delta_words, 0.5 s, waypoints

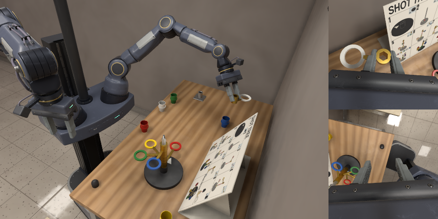R -297 456 471, 0 100 0, -98 0 21, 54. L 338 552 809, 31 74 -59, -88 0 -47, 27. Base. Camera 816, 1 61 79, 100 -2 0

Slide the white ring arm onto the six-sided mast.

R right 0 L left 130 up 2 near 105 cw 36 close 8 B500500500
